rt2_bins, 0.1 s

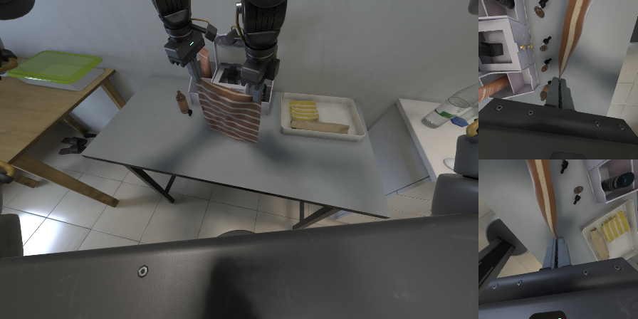R 522 -97 254, 12 -7 -99, 83 -54 14, 2. L 643 89 253, 11 -8 -99, -83 53 -14, 3. Base. Head -5 58. Camera 119 -6 555, 53 -5 -85, -9 -100 0

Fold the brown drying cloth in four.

0 126 129 125 128 128 128 255 126 129 124 128 128 128 255 128 128 128 128 128
